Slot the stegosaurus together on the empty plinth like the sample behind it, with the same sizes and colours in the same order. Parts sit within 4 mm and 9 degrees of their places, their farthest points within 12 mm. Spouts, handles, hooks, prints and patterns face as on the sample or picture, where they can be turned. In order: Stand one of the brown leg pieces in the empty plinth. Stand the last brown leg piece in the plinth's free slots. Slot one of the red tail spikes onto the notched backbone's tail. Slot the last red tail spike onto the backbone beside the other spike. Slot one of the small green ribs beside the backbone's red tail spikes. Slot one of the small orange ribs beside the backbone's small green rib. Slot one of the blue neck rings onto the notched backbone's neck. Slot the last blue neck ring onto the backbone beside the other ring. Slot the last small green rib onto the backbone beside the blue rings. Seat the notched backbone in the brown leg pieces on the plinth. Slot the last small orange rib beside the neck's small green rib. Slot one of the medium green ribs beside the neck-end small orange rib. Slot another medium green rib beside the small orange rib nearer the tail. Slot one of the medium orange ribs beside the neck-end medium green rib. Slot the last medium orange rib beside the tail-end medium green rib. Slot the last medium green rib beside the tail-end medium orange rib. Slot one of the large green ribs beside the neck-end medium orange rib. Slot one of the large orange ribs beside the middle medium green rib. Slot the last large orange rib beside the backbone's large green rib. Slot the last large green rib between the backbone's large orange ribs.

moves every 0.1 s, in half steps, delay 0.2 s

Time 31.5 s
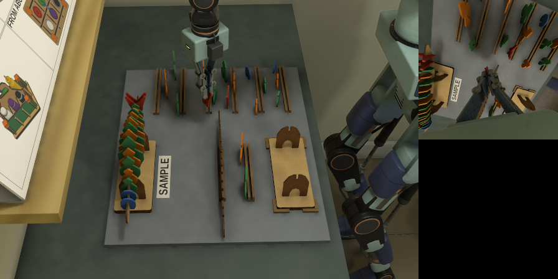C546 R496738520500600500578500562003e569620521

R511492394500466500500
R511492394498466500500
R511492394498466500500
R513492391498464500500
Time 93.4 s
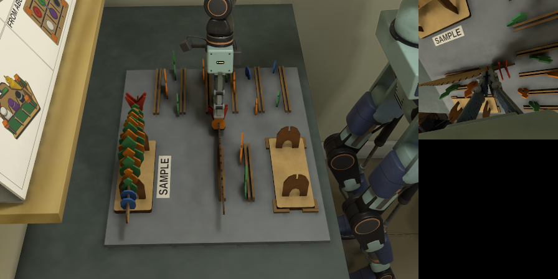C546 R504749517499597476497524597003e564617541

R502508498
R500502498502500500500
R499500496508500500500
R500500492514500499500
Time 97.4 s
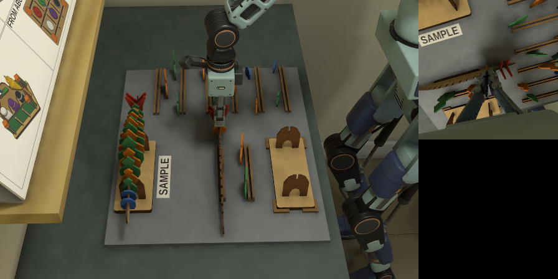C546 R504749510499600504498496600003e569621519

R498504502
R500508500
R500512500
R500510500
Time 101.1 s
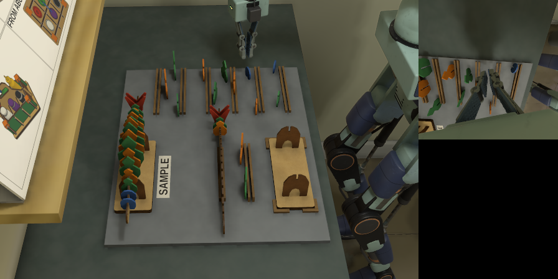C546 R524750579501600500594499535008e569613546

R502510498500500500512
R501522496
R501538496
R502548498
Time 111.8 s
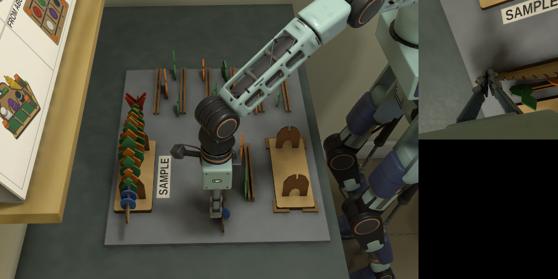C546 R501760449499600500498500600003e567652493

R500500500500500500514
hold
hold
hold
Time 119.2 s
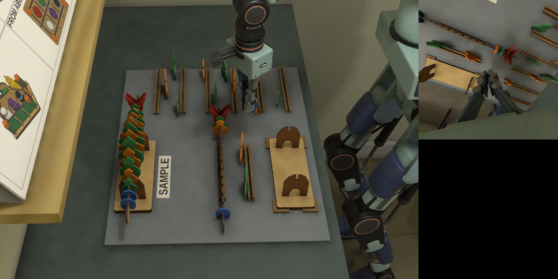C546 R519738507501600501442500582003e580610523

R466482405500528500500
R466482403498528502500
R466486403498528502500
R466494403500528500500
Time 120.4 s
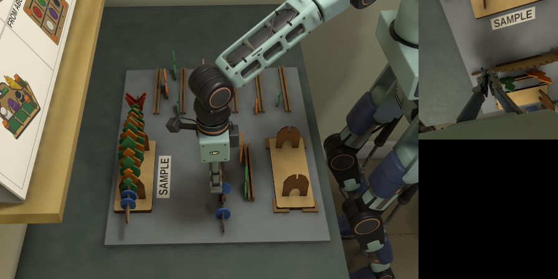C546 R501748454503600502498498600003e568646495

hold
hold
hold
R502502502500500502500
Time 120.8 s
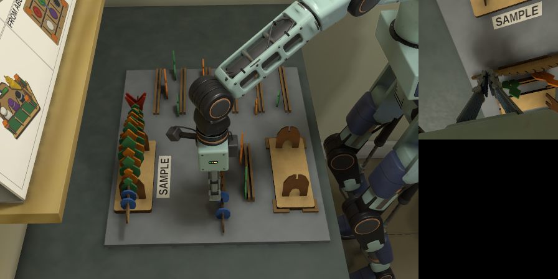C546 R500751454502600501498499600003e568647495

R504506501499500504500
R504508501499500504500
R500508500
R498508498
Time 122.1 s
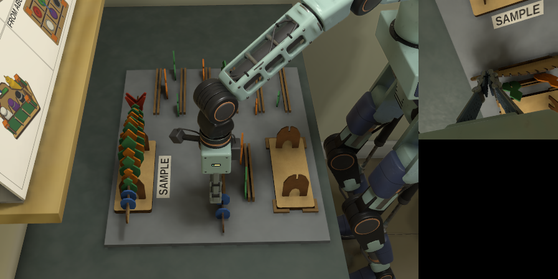C546 R501753454500600503498497600003e569648493

R501506496
R500510498502500500500
R498512500
R500512500
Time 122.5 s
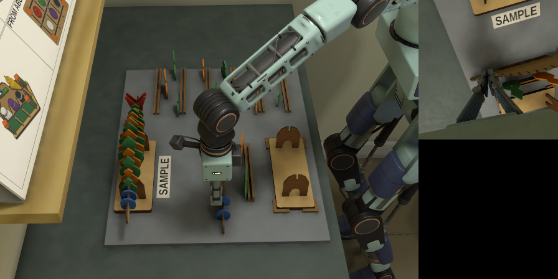C546 R501754453500600509498491600003e569652491

R500508498
hold
hold
R500502500
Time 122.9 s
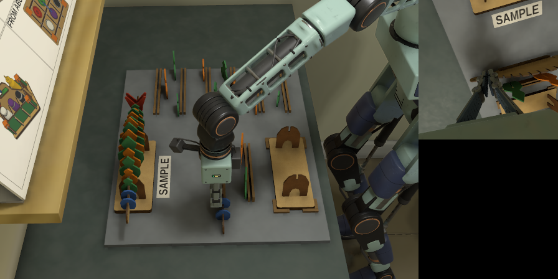C546 R501756453500600509498491600003e569653491

hold
hold
hold
R500506500
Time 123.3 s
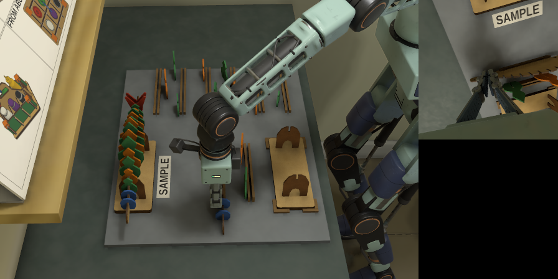C546 R501756453500600509498491600003e569653491

R500510500
R498514500
R498514502
R500514502
R500514502
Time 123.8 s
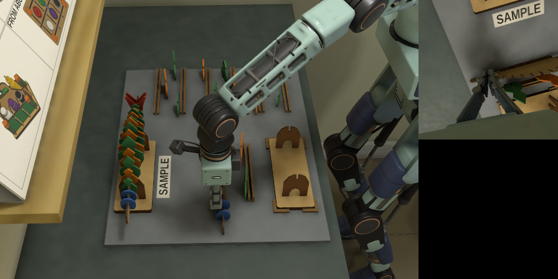C546 R501757453500600509498491600003e568654491

R500516502
R498514502
hold
R500506502
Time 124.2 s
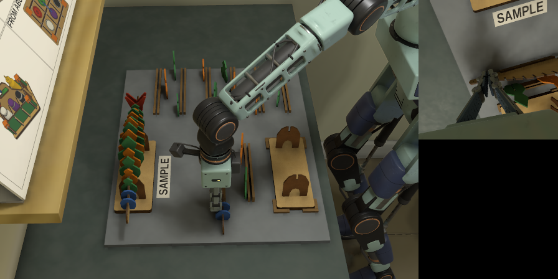C546 R501759453500600508498492600003e568655491

R500504502
R500500502
hold
hold
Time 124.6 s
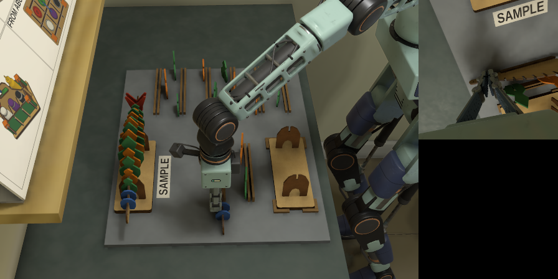C546 R501759453500600508498492600003e568655491

hold
R500502500498500500500
R499500504492500502500
R499498506484500501500e505462513
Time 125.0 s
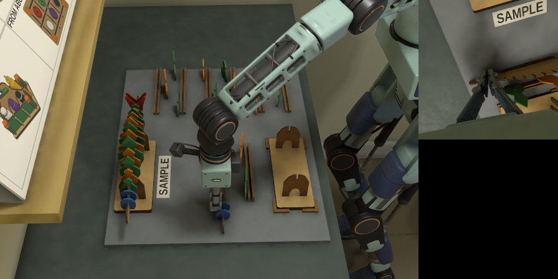C546 R501759453500600508498492600003e568654491

R499498506
hold
R500500498500500502500
hold
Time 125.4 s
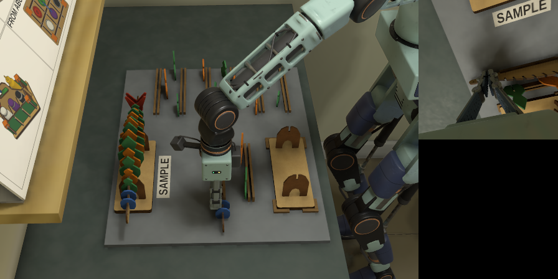C546 R501759454500600501498499600003e569649493

hold
R500500500500500500510
R500500500500500500503
R500498500
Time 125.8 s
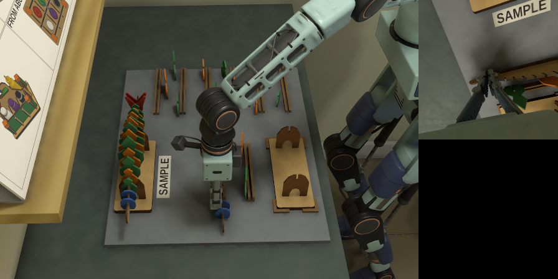C546 R501759454499600501498499600003e569649493

R498486500
R500470502
R505446513500494498500
R511432526500488498500
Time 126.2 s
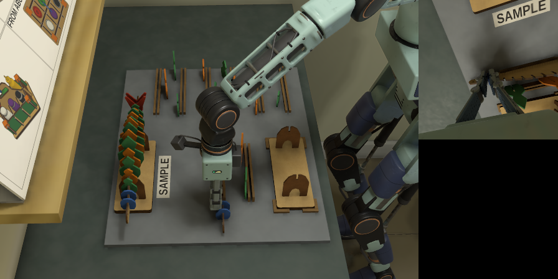C546 R501757454499600501498499600008e570647493

R522436551500478500500
R535452574500468500500
R540468588500464500500
R541480592502462500500
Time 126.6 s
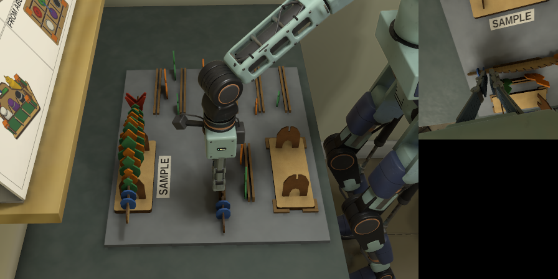C546 R505744462499600500485500599008e574630501

R543490593502462500500
R543494593502462498500
R543496593502464498500
R541496594502464500500
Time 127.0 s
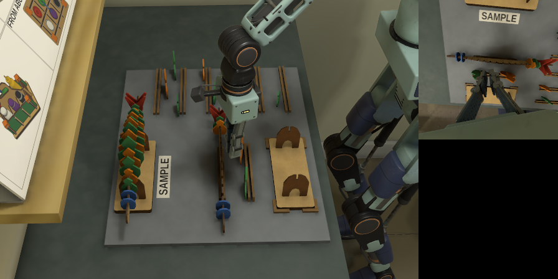C546 R514740482498600500458500591008e579615513

R543498593502462500500
R542498596502462498500
R541498592502464498500
R543496591502464500500
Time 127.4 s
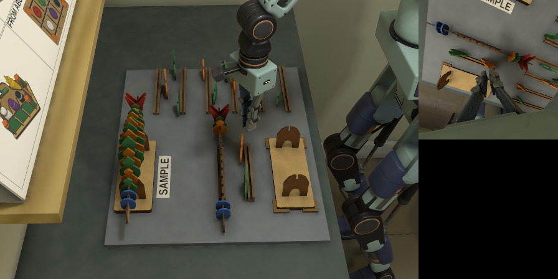C546 R523739502499600499434499575008e583606526

R545498591502462500500
R543500593502462500500
R541504594502462498500
R541510592502464498500
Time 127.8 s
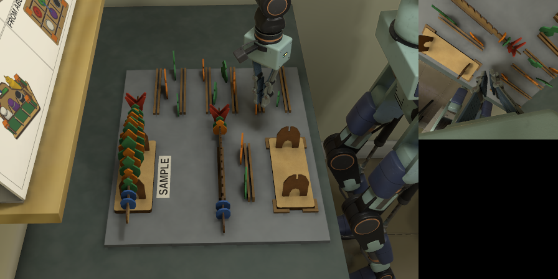C546 R533738523499600500415499553008e588600538

R540520586502468500500
R535528574502470500500
R524532550502480500500
R511530524
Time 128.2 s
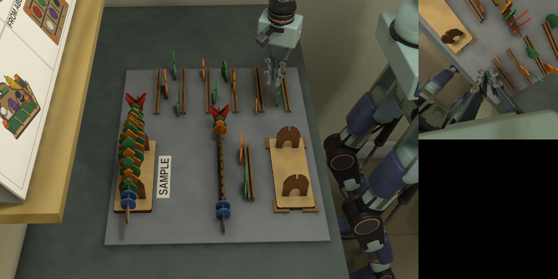C546 R542741542499600500404499530008e590598548

R502518508
R500506502
hold
hold
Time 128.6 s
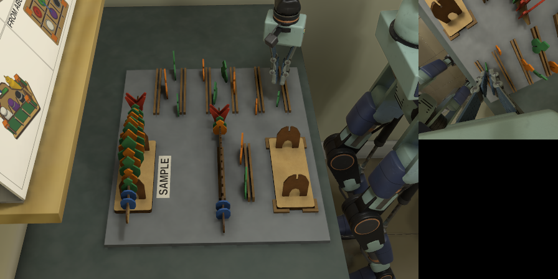C546 R544746547499600500403499524008e587600549

R502508498500500500512
R504518497
R504532497500502500500
R504540497500504500500
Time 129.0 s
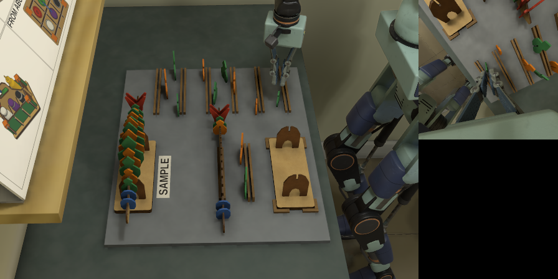C546 R544748547499600500403499524017e585600549

R502536498
R500524498
hold
R500502500500500500500
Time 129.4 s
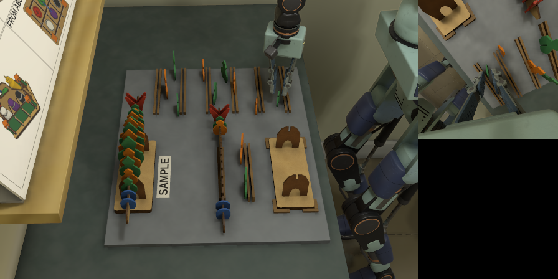C546 R545756546499600500403499525020e579604548

hold
hold
R500500500500500500480
hold
hold
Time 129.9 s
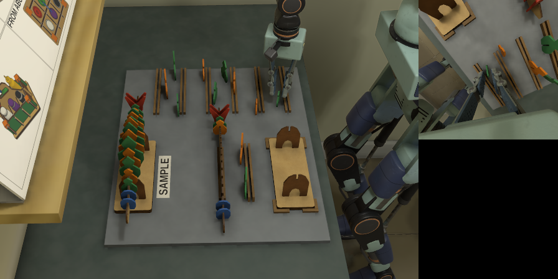C546 R545756546499600500403499525020e578605548

hold
hold
hold
R500498500
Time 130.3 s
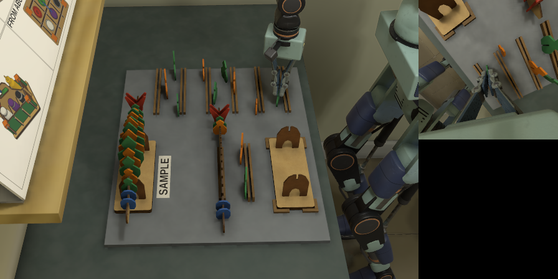C546 R545756546499600500403499525003e578605548

R500486500
R498470498500502500500
R494444489500508500500e548472486
R489426474500516500500
R480426451500526500500
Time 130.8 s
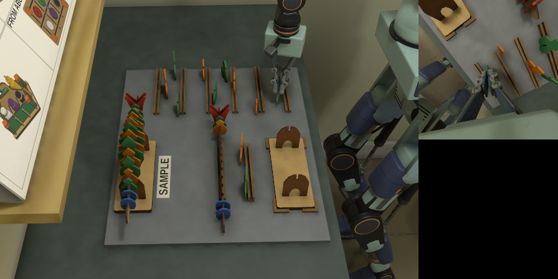C546 R544751546499600500404499527003e585601547

R468436431500534498500
R461452416500536498500
R459466410500536498500
R457478409500538500500
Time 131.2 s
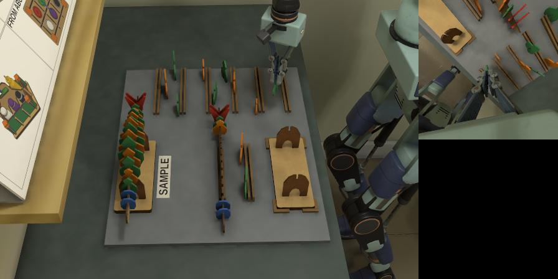C546 R539736534499600500411499546003e593597541

R456484405500538500500
R456488405498536500500
R457488407498536500500
R457488407498536500500
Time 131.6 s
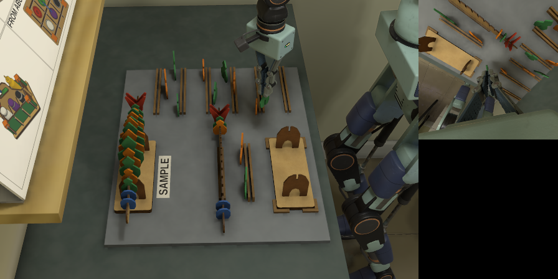C546 R530731514500600501428499569003e589601531

R458490404498536502500
R459490406500536502500
R457490407500538500500
R456496405498538500500
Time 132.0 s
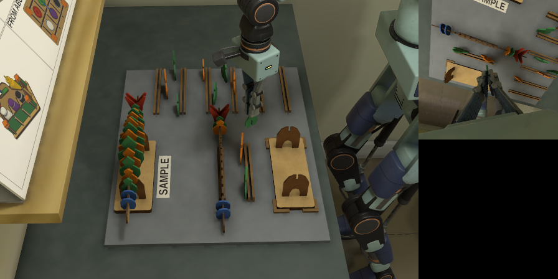C546 R521729493500600501449499586003e585608519

R457502407498536502500
R457514407498536502500
R460530412498536500500
R470552431498532500500
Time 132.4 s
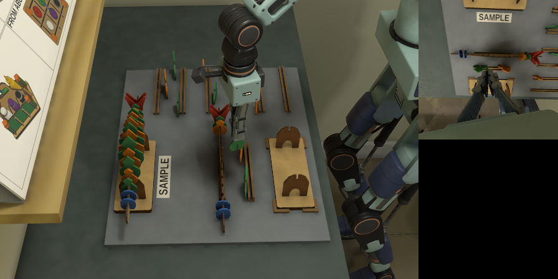C546 R511728473501600501476499597003e578620507

R478564453498524502500
R487556474498514502500
R494538491498506502500e494524483
R498518500
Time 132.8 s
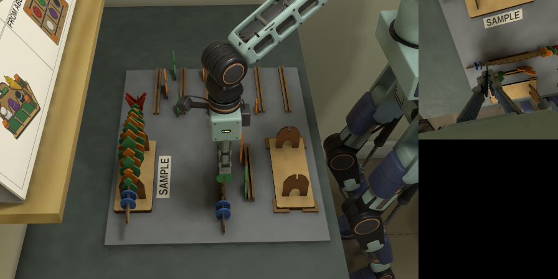C546 R505740459501600501497499600003e573634499

hold
R500500502
R500500502
hold
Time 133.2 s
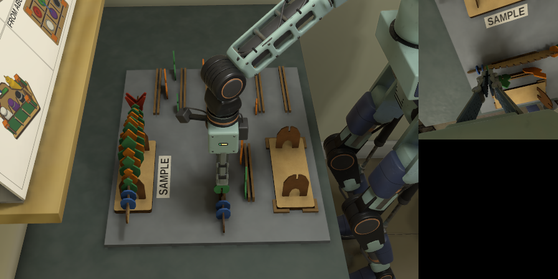C546 R505743459500600501498499600003e573635498

hold
R500502500
R504506499
R504510499502500502500
R502510500
R500510500
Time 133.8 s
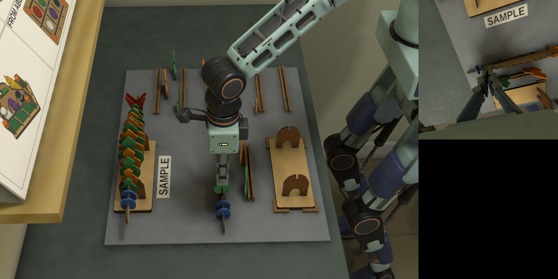C546 R505744459500600501498499600003e573635497

R500512500
R500514500
R500512500
R500512500
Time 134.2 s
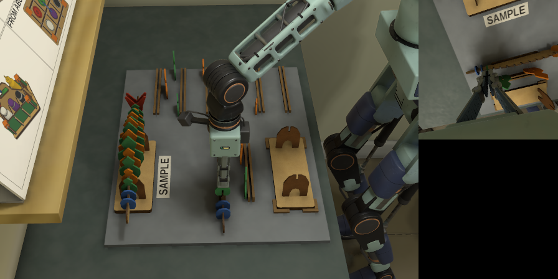C546 R505746459500600502498498600003e573636497

R500512500
R500510500
hold
hold
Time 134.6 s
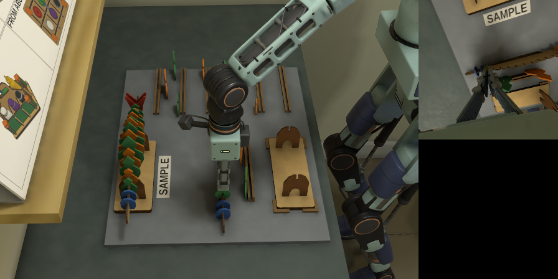C546 R505749459500600502498498600003e573638496

hold
hold
R500502498
R500504498
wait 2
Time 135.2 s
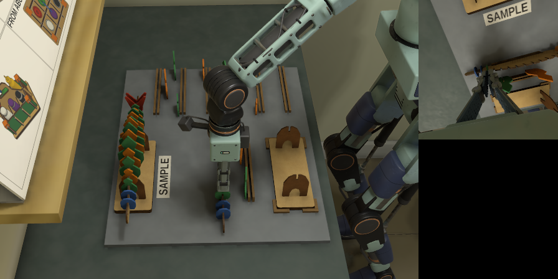C546 R505749459500600502498498600003e572638496

hold
R500504500
R500508500
R500510500
R498510500
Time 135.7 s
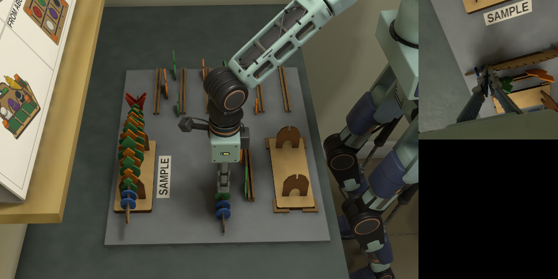C546 R505750458500600502498498600003e572638496

R498512500498500498500
R500512500
R500512500
R500510500
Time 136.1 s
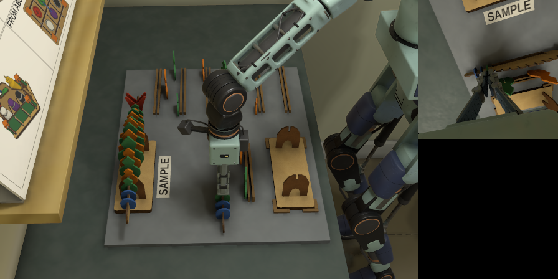C546 R505752458500600501498499600003e571639496

hold
R500504502
R500502502
hold
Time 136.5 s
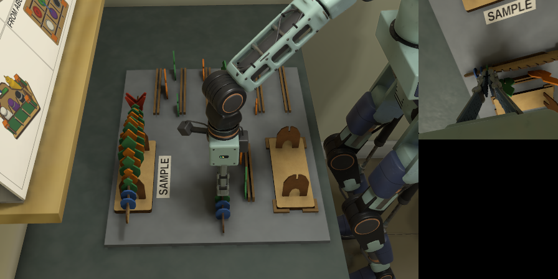C546 R505752458500600500498500600003e571639496

R500502500
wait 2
R500502500500500500514
hold
R500500500
hold
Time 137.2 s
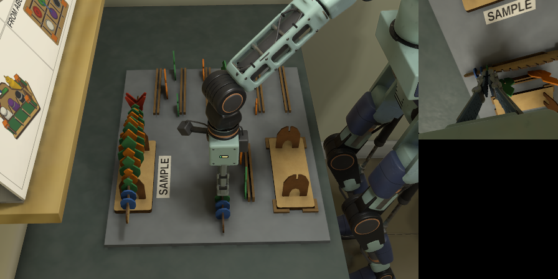C546 R505752458500600500498500600006e571639496

hold
hold
R500494500
R500480500
R501470506500506500500
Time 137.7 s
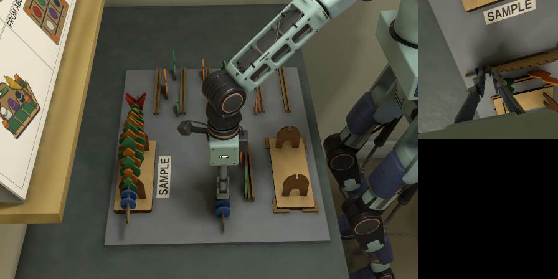C546 R505752458500600501498499600020e571639496

R501466516500518500500
R499470527500528500500
R498476531502534500500
R498482533502536500500
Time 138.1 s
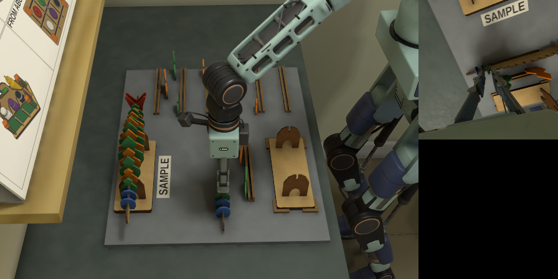C546 R505746461500600500507500600020e573634498

R498486533500536500500
R499488535500538500500
R497488535502538500500
R498490533500536500500
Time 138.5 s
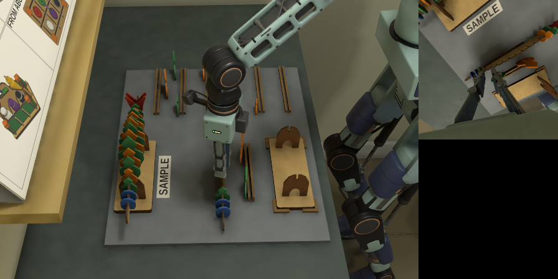C546 R505742468500600501534499594020e575630500

R499490535500536500500
R499490535500536498500
R499492535500536498500
R499494537502536500500
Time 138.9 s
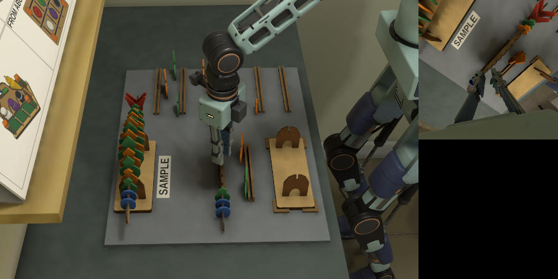C546 R505740476501600501559499581020e576627502

R499492537502536500500
R499492535500538500500
R497494537500538500500
R499494537500536500500
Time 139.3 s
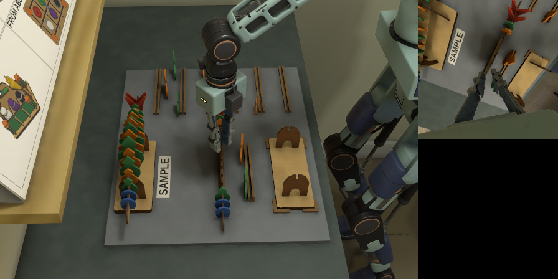C546 R504738484501600501579498561020e577624503

R499494535502536500500
R499496535502538500500e504498497
R499498535500536498500e504498497
R499500537500536498500e500498502
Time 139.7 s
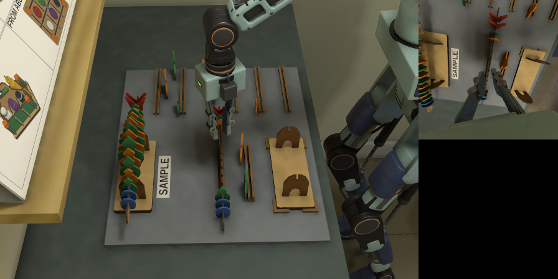C546 R504737491501600501593498536020e578623504

R500502539502536500500
R498508533500532500500
R498516523500522500500
R499516515502512500500
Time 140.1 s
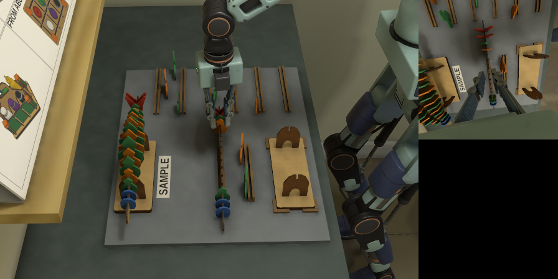C546 R504737499502600500600498510020e578622505

R499508506
hold
hold
hold
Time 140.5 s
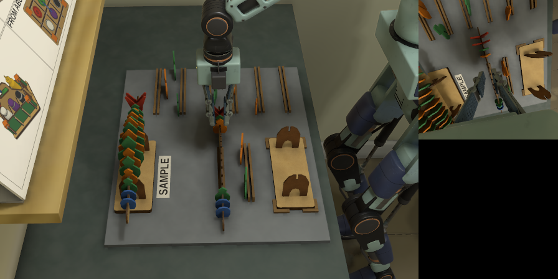C546 R504740502502600501600498501020e577623505

R502510502
R503522504498500502500
R503538505
R503548505498500502500
